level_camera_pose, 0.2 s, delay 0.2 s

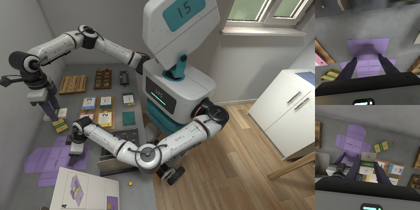R -422 538 420, -4 100 -1, -26 0 96, 52. L -370 732 311, -43 90 -10, 22 0 -98, 83. Base. Camera 1569, 6 72 69, 100 -9 0
R395635355496600499474500596052 L407683328457590490522500402083 B500500500

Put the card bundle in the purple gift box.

R394635355496600499474500596048 L409685337451586485529500404084
